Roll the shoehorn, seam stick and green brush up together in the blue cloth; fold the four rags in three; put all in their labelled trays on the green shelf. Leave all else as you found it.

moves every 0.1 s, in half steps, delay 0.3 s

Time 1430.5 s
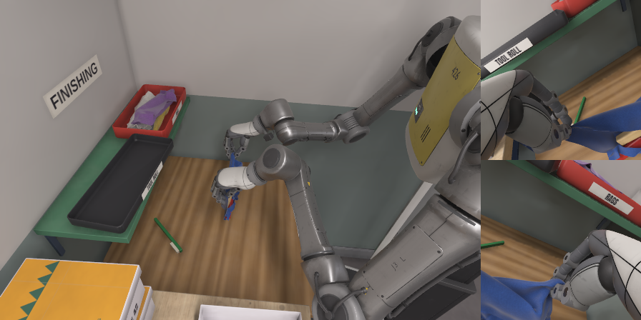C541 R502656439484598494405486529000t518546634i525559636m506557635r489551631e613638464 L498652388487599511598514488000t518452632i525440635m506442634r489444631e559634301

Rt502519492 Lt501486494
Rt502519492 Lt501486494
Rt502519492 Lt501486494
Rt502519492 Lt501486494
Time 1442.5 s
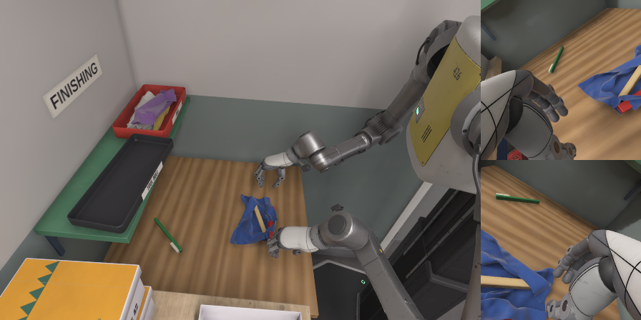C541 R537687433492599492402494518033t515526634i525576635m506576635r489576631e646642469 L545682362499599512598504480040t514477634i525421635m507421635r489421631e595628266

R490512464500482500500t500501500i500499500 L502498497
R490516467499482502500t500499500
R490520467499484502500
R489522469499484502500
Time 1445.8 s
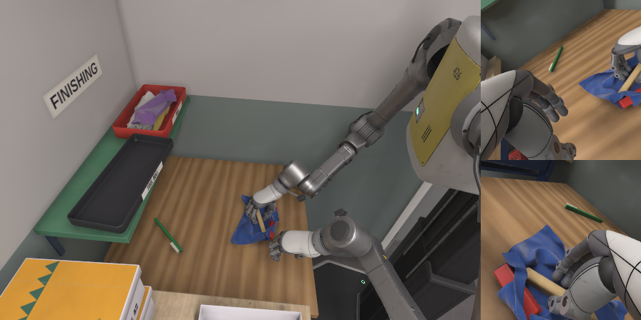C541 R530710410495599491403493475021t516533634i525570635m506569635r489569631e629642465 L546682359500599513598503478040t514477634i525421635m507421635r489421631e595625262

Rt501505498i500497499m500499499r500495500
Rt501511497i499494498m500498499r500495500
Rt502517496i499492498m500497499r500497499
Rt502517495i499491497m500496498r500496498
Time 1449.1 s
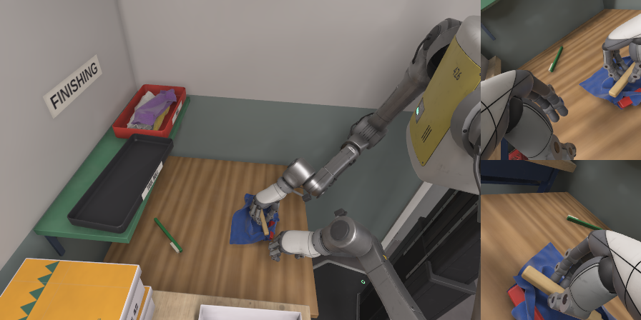C541 R532702402495599491403493475014t516535635i525565635m507564635r489562632e630643462 L546682359500599513598503478040t514477634i525421635m507421635r489421631e595625262

Rt502517495
Rt502517495
Rt502517495
Rt502517495
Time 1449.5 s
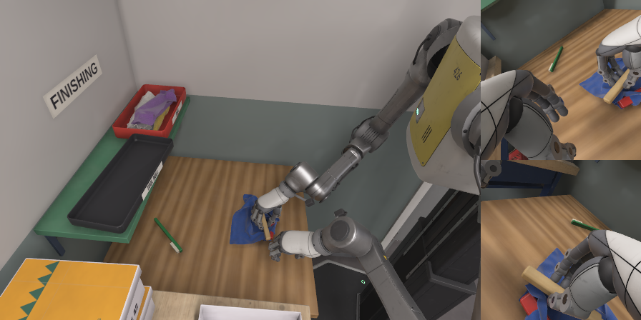C541 R533701398495599491403493475014t516535635i525565635m507564635r489562632e631644459 L546682359500599513598503478040t514477634i525421635m507421635r489421631e595625262

Rt502517495
R503498502t502517495
Rt502517495
Rt502517495
Rt502517495
Rt502517495
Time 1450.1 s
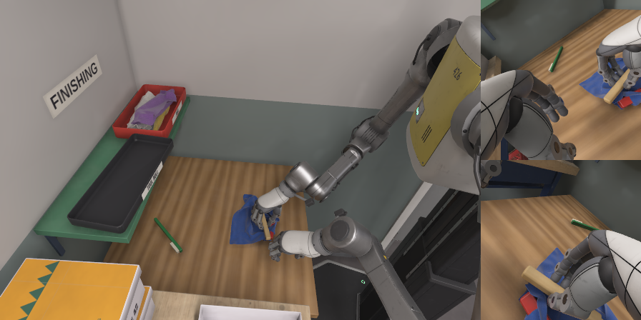C541 R533701398495599491403493475014t516535635i525565635m507564635r489562632e631644459 L546682359500599513598503478040t514477634i525421635m507421635r489421631e595625262

R491494505t502517495
R472486513500504503500t502517495
R455480521500508503500t502517495e465494506
R450480524499508502500t502517495
R453484524500506500500t502517495
R454486522500506500500t502517495
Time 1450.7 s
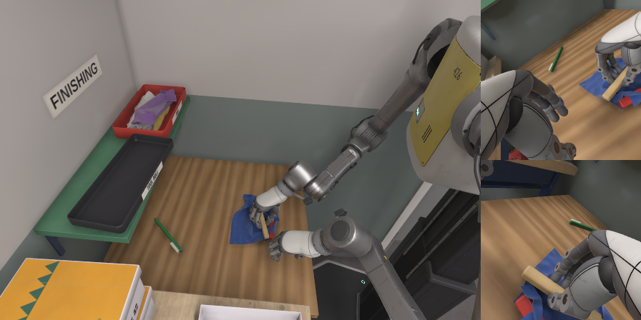C541 R531701399495599491403493475014t516535635i525565635m507564635r489562632e629643460 L546682359499599513598503478040t514477634i525421635m507421635r489421631e595625262

R454486522500508503500t502517495
R456490524500508503500t502517495
R457492522500508503500t502517495
R459494523499508502500t502517495
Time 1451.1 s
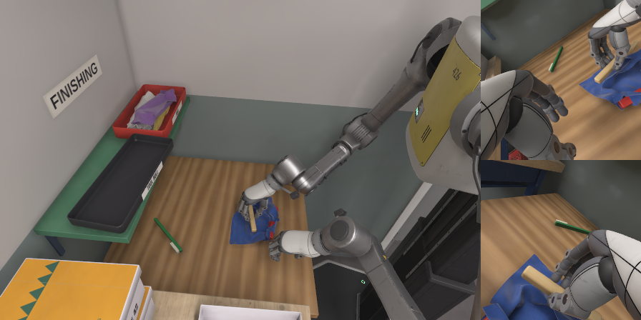C541 R521698404494599491402492480014t516535635i525565635m507564635r489562632e621642461 L545682359500599513598503478040t514477634i525421635m507421635r489421631e595626262

R459496523499508502500t502517495
R456500527502508501500t502517495
R455504528502508501500t502517495
R454506530500508503500t502517495
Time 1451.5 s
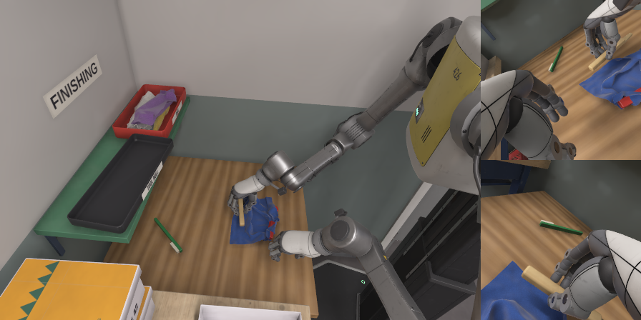C541 R510696409492599491401491487014t516535635i525565635m507564635r489562632e615640459 L546682359499599513598503478040t514477634i525421635m507421635r489421631e595626262

R454510530500508503500t502517495
R455512528500506503500t502517495e461484495
R458514528500506503500t502517495
R465516526499508502500t502517495
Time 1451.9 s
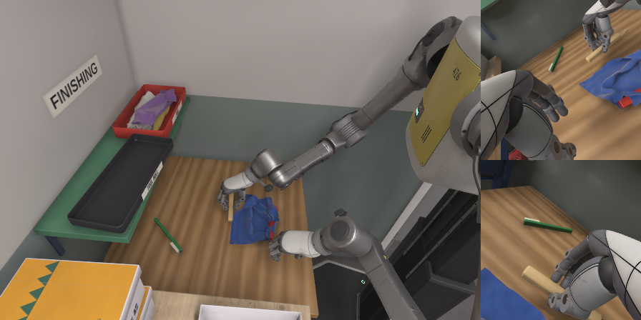C541 R500697414491599492401490492014t516535635i525565635m507564635r489562632e608638458 L546682359499599513598503478040t514477634i525421635m507421635r489421631e595626262

R472518519499508502500t502517495
R482518514502508501500t502517495
R491518508502506501500t502517495
R498520503t502517495
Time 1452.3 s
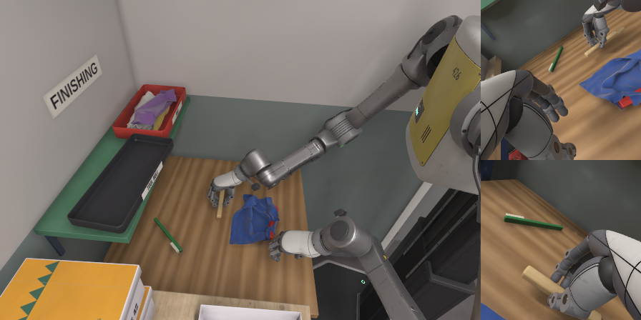C541 R491700419490599492401490496013t516535635i525565635m507564635r489562632e601636456 L546682359499599513598503478040t514477634i525421635m507421635r489421631e595625262

R502524501t502517495
R503526502t502517495
R503524500t502517495
R503518500t502517495
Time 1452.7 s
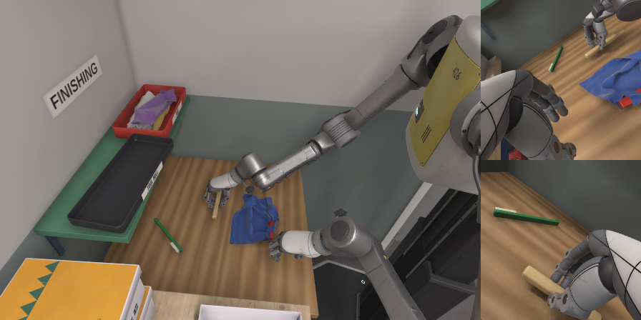C541 R487705421490599493401490501013t516535635i525565635m507564635r489562632e598635452 L546682359499599513598503478040t514477634i525421635m507421635r489421631e595625262

R503510502t501509498i499496499m500498500r500498499
R503504502t500501500i500499500m500499500r500499500
Rt500499500i500501500m500501500r500501500
Rr500501500
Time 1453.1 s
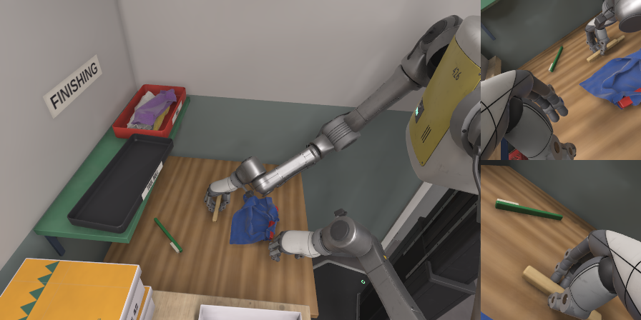C541 R487710421489599493401490501013t516535635i525565635m507564635r489562632e597635449 L546682359500599513598503478040t514477634i525421635m507421635r489421631e595625262

Rt500499500i500501500m500501500r500501500
Ri500501500m500502500r500502500
R503498500t499495500i500505500m500505500r500505500
Rt499493499i500507500m500506500r500509499
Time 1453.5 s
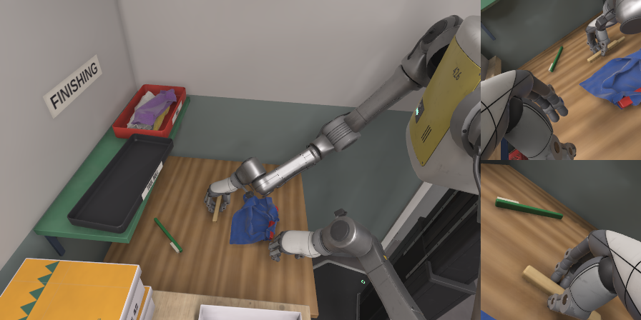C541 R487711422489599493401489501017t516533635i525567635m507565635r489564632e597635448 L546682359499599513598503478040t514477634i525421635m507421635r489421631e595625262

Rt499493499i500505500
Ri500501500
Rt500501500m500501500
hold
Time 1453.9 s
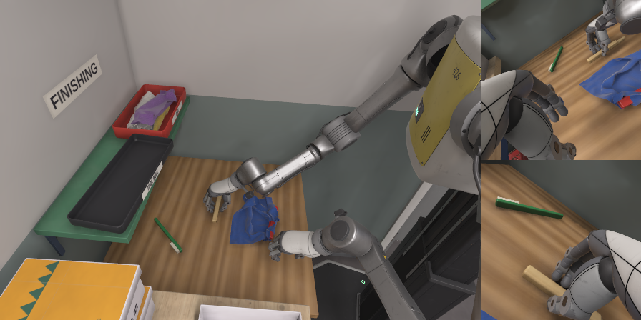C541 R487711422489599493401489501025t515530635i525571635m507570635r489569632e597635448 L546682359500599513598503478040t514477634i525421635m507421635r489421631e595625262

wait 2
R502496501i500501500m500501500r500501500
R502490501
R502482501m500501500
R504476501
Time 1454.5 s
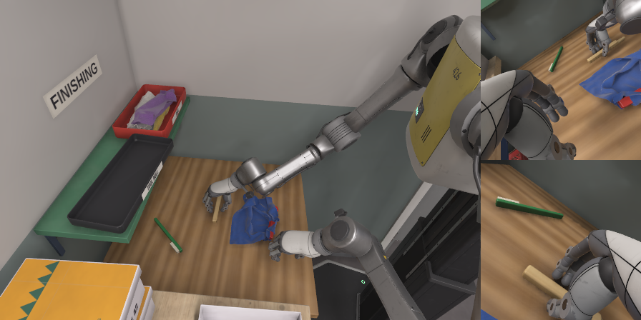C541 R487711422489599493401489501028t515528634i525572635m507572635r489573631e597635448 L546682359500599513598503478040t514477634i525421635m507421635r489421631e595625262

R504468501
R504460501
R504466501
R504482501
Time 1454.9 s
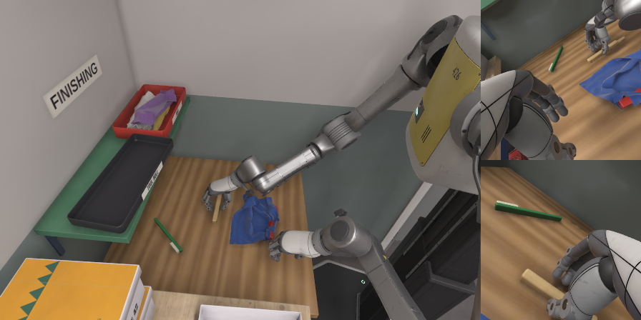C541 R487708421489599493401489501029t515528634i525573635m507574635r489574631e598635450 L546682359500599513598503478040t514477634i525421635m507421635r489421631e595625262

hold
hold
hold
R521484506499502502500t501504500i500496500m500497500r500497500 L493506522502502501500t500497500i500502500m500503500r500503500
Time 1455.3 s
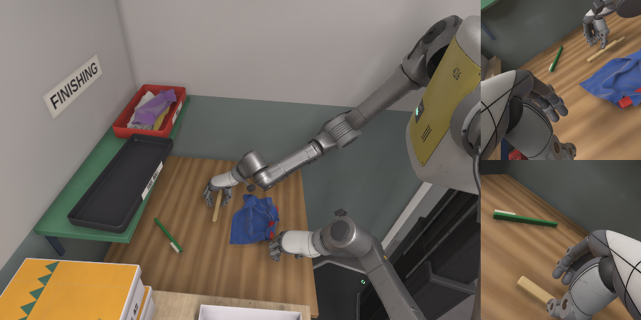C541 R488702422489599493401489501029t515528634i525573635m507574635r489574631e600636453 L546682359500599513598503478040t514477634i525421635m507421635r489421631e595625262

R543472511497504500500t501505500i500495500m500495500r500493500e540512529 L484514543502504501500t501494499m500501500
R554468512497504500500t501505500i499495500m500495500r500495500e550514534 L480518551502506501500t500498500i500500501m500501500r500501500
R553470514497504500500t501504500i499495500m500495500r500495500e548512530 L482516549502506501500t500499500i500500501m500501500r500501500
R553474511t501504500i500495500m500495500r500496500 L482516545503506500500t500492499i500504499m500503499
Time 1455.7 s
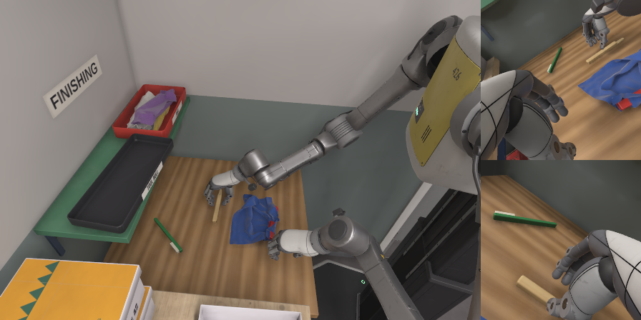C541 R490700422489599493401489502025t515530634i525571636m507572635r489573631e601636454 L544683362499599514597504477037t514476634i525422635m507423635r489422631e595626263

R552478508498504499500t500501500i500498500m500499500r500496500 L482516542503506500500t500501500i500502499m500501500
R553484507498504499500t500504499i500497499m500499499 L485516539502506501500e471512530
R553486507497504500500t500501500i500499500m500498500 L487516536502506501500
R552490505t500501500i500499500m500499500 L491514531502506501500
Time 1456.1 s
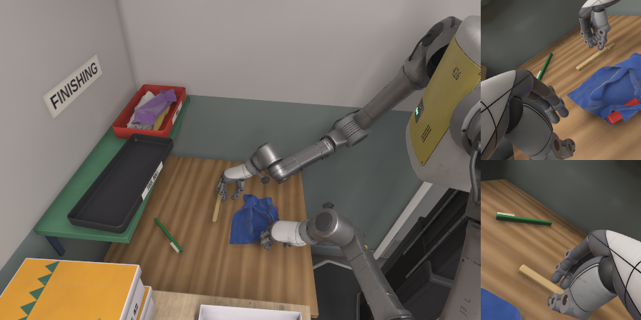C541 R500695424488599491401489505015t516535634i525566636m507566635r489566631e612639460 L540686370500599515596504474032t515472634i525424636m507424635r489423631e589631271

R552494505498502499500t500505499i500497499m500498500r500495500 L493514528502506501500t500499500m500501500r500501500
R553498504498502499500t500501500i500498500m500498500r500497500 L496512525t500498500
R553502501t500503500i500496500m500495500r500495500 L495512522t501491498i499504499m500503499
R551504500r500495500 L497512520t500499500i500501500m500501500
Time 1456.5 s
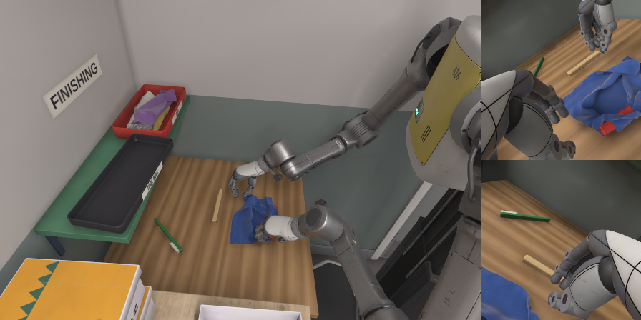C541 R511692425488599490401488507011t516537634i525563635m507564635r489564631e623641462 L537690379500599516595505469034t514475634i525424635m507424635r489424631e585634277

R552508502497500500500t500503501i500496500m500495500r500495500 L498512519t500495499i500502500m500502500
R552512502t500503500i500496500m500495500e546502513 L498512519t499504501i500499501m500499501
R553512501t501504500i500496500 L498510519
R553516501t500501500i500499500m500499500 L499512517
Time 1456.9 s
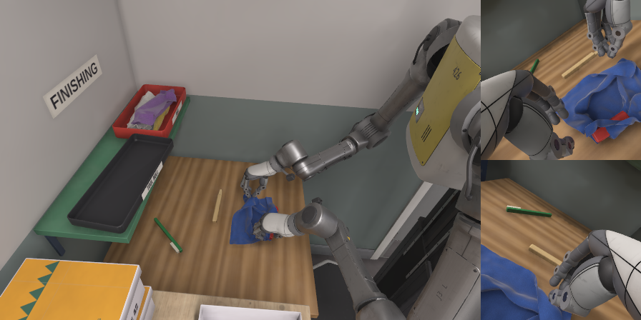C541 R522693426488599490401489508003t517541634i525559635m507560635r489557631e633643463 L536693383500599516595505468028t515470633i525426635m507426635r489425631e583636282

R552520498498500499500t500506498i499497499m500499499 L500510513
R552524498497500500500t501511496i499494497m500497498 L500510510
R554526497t501514495i498492497m500496498 L501510508
R552530498t500505499i499497499m500499500 L501510508
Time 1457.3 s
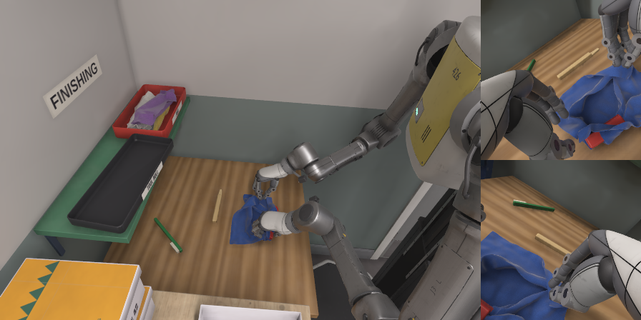C541 R533696426488599488401489509000t517543634i525556635m507556635r489555631e643643465 L535696387500599516595505468031t515473634i524425635m507426636r489425631e583638286

R550530498498500499500t500502500i499498500 L501508506
R532520498i500498499
Rt500503499i500497499 L500500500
hold
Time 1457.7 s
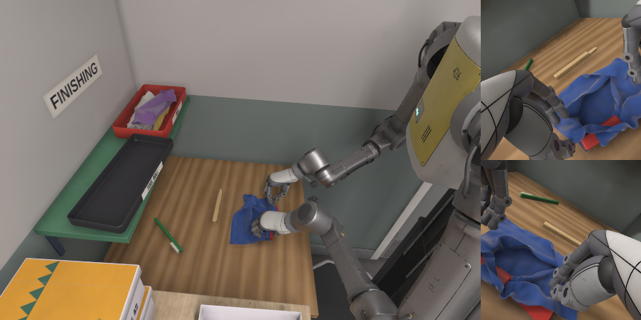C541 R542701426488598487401489509000t518546634i525556635m507555635r489555631e654643463 L535698389500599516595505468031t515473634i524425635m507426636r489425631e583639288

Rt500503499 L501500498
Rt500503499
Rt500503499
Rt500503499
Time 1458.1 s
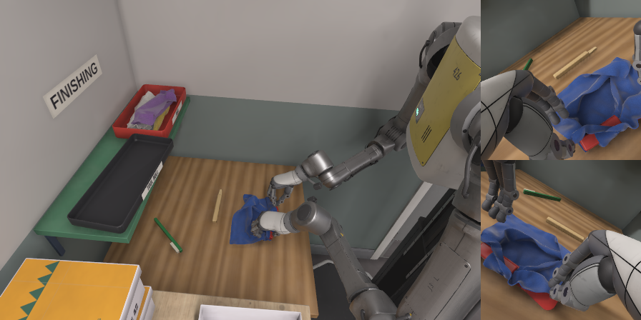C541 R546704426488598487401489509000t518545634i525556636m507555635r489555631e658643462 L535699389500599517595505468031t515473634i524425635m507426636r489425631e583639289

Rt500503499 L503498500
Rt500503499
Rt500503499
Rt500503499
hold
R503502500 L503504502
R501508498 L504514508e494500508
R501514498 L503520510e496502512
R501516498 L501520508
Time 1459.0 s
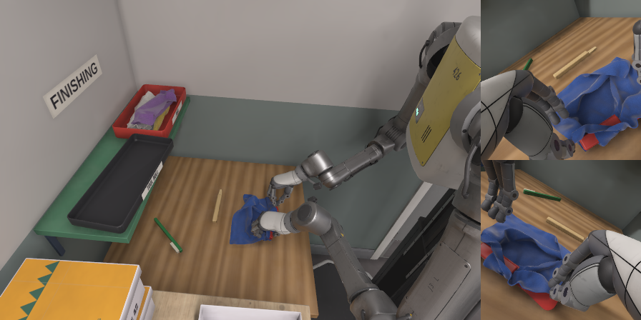C541 R546704426488598487401489509000t518545634i525556636m507555635r489555631e658643462 L535699389500599517595506468031t515473634i524425635m507426636r489425631e583639288

R503518500 L502518507
R503516500t500507498i499496498m500498499r500496500 L502512507
R501516498t501514495i498491497m499496499 L503510505
R501516498t502520491i497488495m499494497 L503506502
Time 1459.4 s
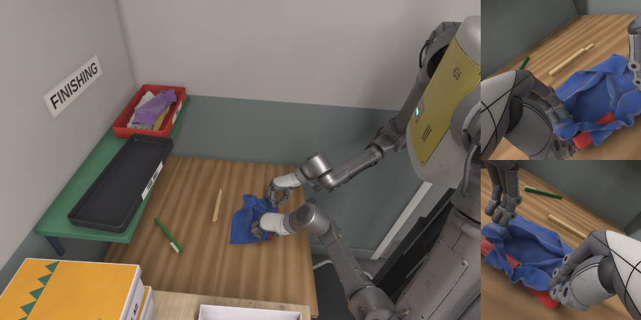C541 R546707425488598487401489509000t518545634i525556636m507555635r489555631e657643461 L535703391500599516595505468031t515473634i524425635m507426636r489425631e583639291

R501512498t502519492
Rt502519492 L500500500
Rt502518492m500496498
R503500500t502518492
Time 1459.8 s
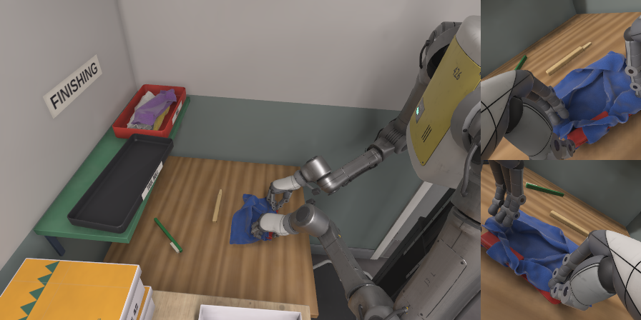C541 R546710425488598487401489509000t518548633i525556636m506553634r489552631e657644459 L535705392500599516595506468031t515473634i524425635m507426636r489425631e584640292

Rt502518492 Lt500497500i500503500m500504500r500503500
Rt502518492 Lt501496500i500505500m500506500r500505500
Rt502518492 Lt501496500i500505500r500505500
Rt502518492 Lt501496500i500505500m500506499r500505500
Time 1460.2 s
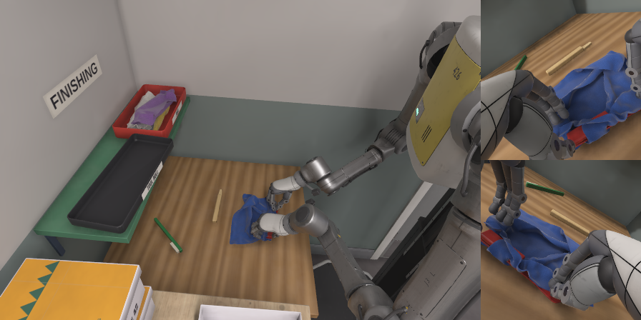C541 R546711425488598487401489509000t518548633i525556636m506553634r489551631e657644458 L535705392500599516595505468031t515473634i524425635m507426636r489425631e584640292

Rt502518492 Li500505500m500506500r500505500
Rt502518492 Lt500497500i500505500m500505500r500505500
Rt502518492 Lt500497500i500505500m500505500r500505500
Rt502518492 Lt501497501i500505500m500506500r500505500
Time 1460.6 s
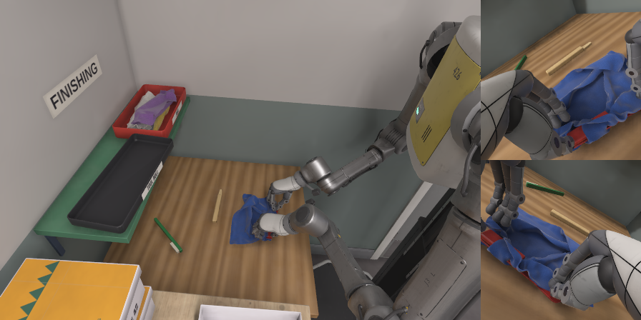C541 R546711425488598487401489509000t518548633i525556636m506552634r489551631e657644458 L535705392500599517595506468019t516468634i524432635m507433635r489431631e584640292

Rt502518492 Lt501496500i500505500m500505500r500505500
Rt502518492 Lt501496500i500506500m500505500r500505500
Rt502518492 Lt501495500i500506500m500506500r500505500
Rt502518492 Lt501496500i500506500m500506500r500505500
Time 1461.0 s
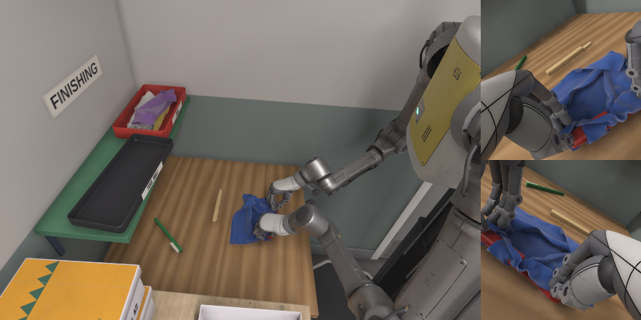C541 R546711425488598487401489509000t518548633i525556636m506552634r489551631e657644458 L535705392500599517595506468009t516464635i525438636m507441636r489438631e584640292

Rt502518492 Lt501495500i500506499m500505500r500505500
Rt502518492 Lt501495500r500505500
Rt502518492 Lt501495500
Rt502518492 Lt501494499
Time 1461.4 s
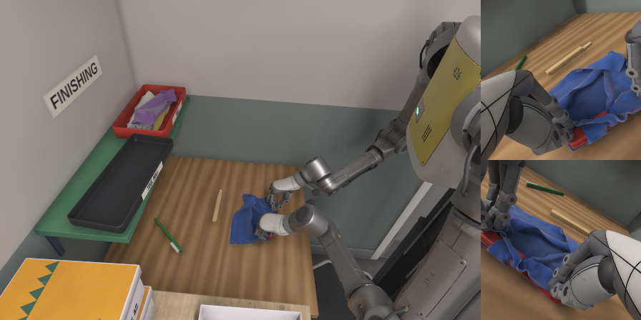C541 R546711425488598487401489509000t518548633i525556636m506552634r489551631e657644458 L535705392500599517595506468000t517459634i525445636m507447636r489444631e584640292

Rt502518492 Lt501492499
Rt502518492 Lt501493498i499503499m499503498
Rt502518492 Lt502485495i498508497m499505497
Rt502518492 Lt503478491i496513495m499507496
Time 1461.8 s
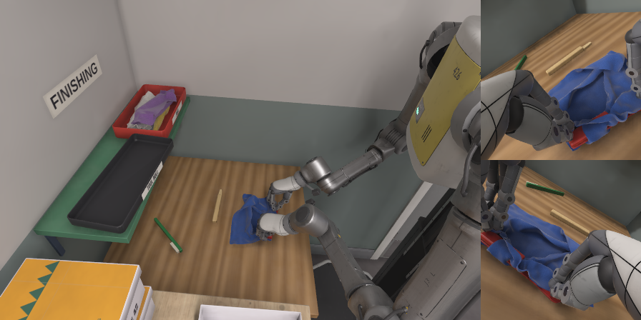C541 R546711425488598487401489509000t518548633i525556636m506552634r489551631e657644458 L535705392500599517595506468000t517457635i525447636m507448637r489448631e584640292

Rt502518492 Lt503476490i496514494m500507496
Rt502518492 Lt503477490
Rt502518492 Lt502478490
Rt502518492 Lt502478491
Rt502518492 Lt502478491
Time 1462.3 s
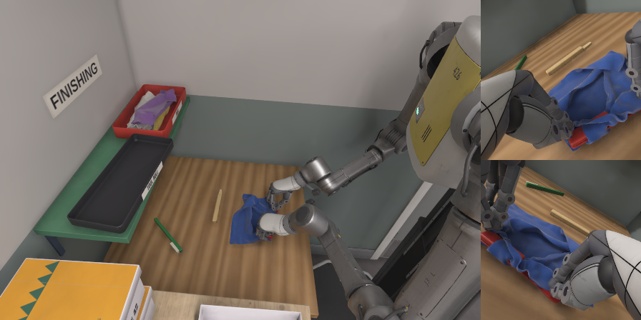C541 R546711425488598487401489509000t518548633i525556636m506552634r489551631e657644458 L535705392500599517595506468000t518454635i525446636m507449636r489448631e584640292

Rt502518492 Lt502478491
Rt502518492 Lt502478491
Rt502518492 Lt502478491
Rt502518492 Lt502478491
Rt502518492 Lt502478491
Rt502518492 Lt502478491
Rt502518492 L501498496t502478491
Rt502518492 L502496491t502478491
Rt502518492 L501496486t502479491
Rt502518492 L500496484t502479491
Rt502518492 L500496484t502479491
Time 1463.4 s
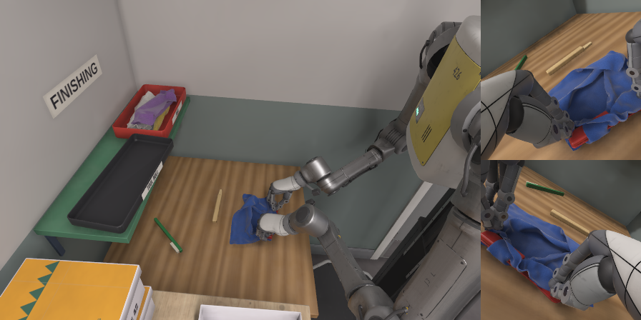C541 R546711425488598487401489509000t518548633i525556636m506552634r489551631e657644458 L535705392500599517595506468000t518453634i525446636m507449635r489448631e584640292

Rt502518492 L501496486t502479491
Rt502518492 L502496484t502479491
Rt502518492 L501496483t502479491
Rt502518492 L501498483t502479491
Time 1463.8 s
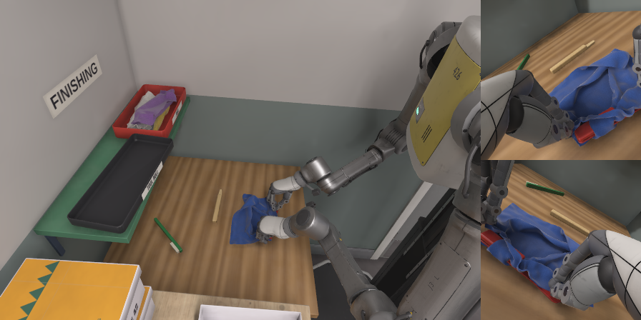C541 R546711425488598487401489509000t518548633i525556636m506552634r489551631e657644458 L535705388500599517595506468000t518453634i525446636m507449635r489448631e584639290

Rt502518492 L501498483t502479491
Rt502518492 L502496481t502479491
Rt502518493 L502496481t500501500i500499500m499496500r500496500e495490481
Rt502518493 L503498480
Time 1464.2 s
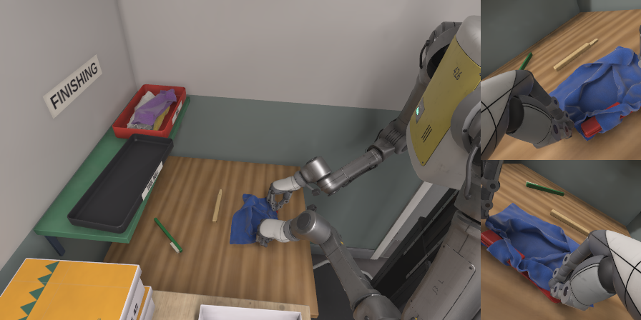C541 R546711425488598487401489509000t518548633i525556636m506552634r489551631e657644458 L535704385500599517595506468000t518453634i525446636m507449635r489448631e585638286

Rt502518492 L502498481t500501500
Rt502518492 L502500484t500498499i499502499
Rt502518492 L502500491i499503499
Rt502518492 Lt501496499
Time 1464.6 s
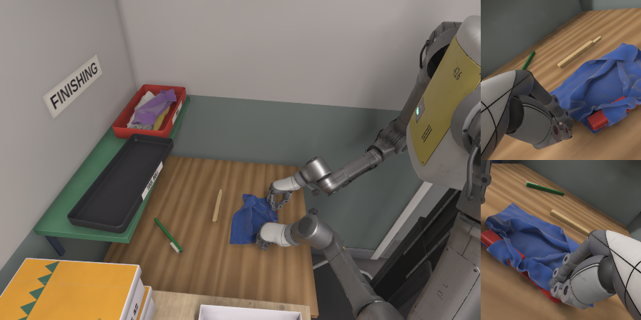C541 R546711425488598487401489509000t518548633i525556636m506552634r489551631e657644458 L535704381500599517595506468000t518454635i526444636m506447635r489445631e585637283

Rt502518492 Lm500501500
Rt502517492 L502498501
Rt502517492 Lt500498499
Rt502517492
Rt502518492 L502498501
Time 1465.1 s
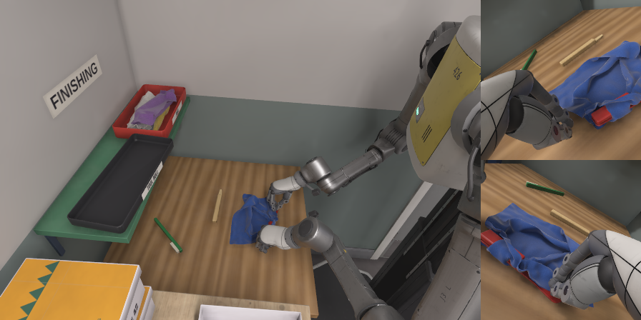C541 R546711425488598487401489509000t518549633i525557636m506552634r489551631e657644458 L535704379500599517595506468000t518454634i525444636m506446635r489444631e585636281

Rt502518492 Lt501497499
Rt502517492 Lt501496499
Rt502517492
Rt502517492
Rt502517493 Lt501497499
Rt502517493
Rt502518493
Rt502518492
Rt502518492
Rt502518492
Rt502517492
Rt502517492
Rt502517492
Rt502517492
Rt502517492
Rt502517492
Rt502517493
Rt502517493
Rt502517493
Rt502518492
Rt502518492
Rt502518492
Rt502518492
Rt502517492
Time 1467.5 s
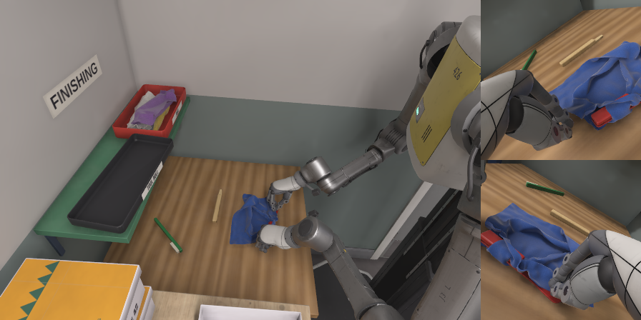C541 R546711425488598487401489509000t518549633i525557636m506552634r489551631e657644458 L535704380500599517595506468000t518454634i525444636m506446635r489444631e585636281

Rt502517492
Rt502517492
Rt502517493
Rt502517493
Rt502517493
Rt502518492
Rt502518492
Rt502518492
Rt502517492
Rt502517492
Rt502517492
Rt502517493
Rt502517493
Rt502517493
Rt502518492
Rt502518492
Rt502517492
Rt502517492
Rt502517492
Rt502517493
Rt502517493
Rt502517493 Li500502499
Rt502518492
Rt502518492
Rt502517492
Rt502517492
Rt502517492 Li499503499
Rt502517493
Rt502517493
Rt502517493
Rt502518492
Rt502518492
Rt502517492
Rt502517492
Rt502517492
Rt502517493
Rt502517493
Rt502517493
Rt502517492
Rt502517492
Rt502517492
Rt502517493
Rt502517493
Rt502517493
Rt502517492
Rt502517492
Rt502517492
Rt502517493
Rt502517493
Rt502517493
Rt502517492
Rt502517492
Rt502517492
Rt502517493
Rt501517493
Rt502517493
Rt502517492
Rt502517492
Rt502517492
Rt502517493
Rt501517493
Rt502517493
Rt502517492
Rt502517492
Rt502517492
Rt501517493
Rt501517493
Rt501517493
Rt502517492
Rt502517492
Rt502517492
Rt501517493
Rt501517493
Rt501517493
Rt502517492
Rt502517492
Rt502517492
Rt501517493
Rt501517493
Rt501517493
Rt502517492
Rt502517492
Rt502517492
Rt501517493 L502502501499498502500t500502500i500498500m500496500r500496500
Rt501517493 L500506503496494502500t498510500i501491500m500490501r500491500
Rt501517493 L500508503495492503500t497515500i501485501m500485501r500490500
Rt502517492 L500508503493492502500t498513500i499487500m500487500r500490500
Rt502517492 L502508504493492502500i498493499r500492500
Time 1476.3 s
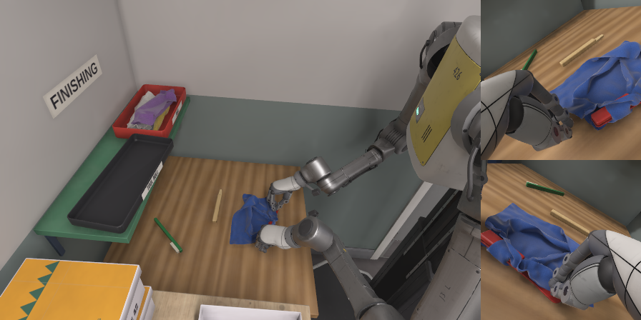C541 R546711425488598487401489509000t518549633i525557636m506552634r489551631e657644458 L535704380499599516595506469000t518455634i526443636m506444635r489442631e585636282

Rt502517492 L501508506495492503500
Rt501517493 L501508506495492503500
Rt501517493 L502508504495494503500
Rt501517493 L501508506496496502500
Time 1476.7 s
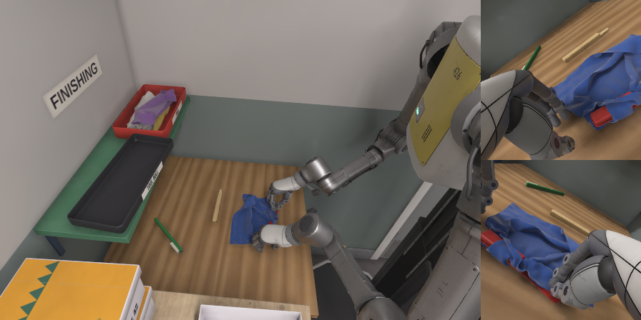C541 R546711425488598487401489509000t518549633i525557636m506552634r489551631e657644458 L535706380497599511597506474024t515470634i525429635m506430635r489430631e587638286

Rt502517492 L502510507
Rt502517492 L503512510
Rt502517492 L504512511
Rt501517493 L503508512
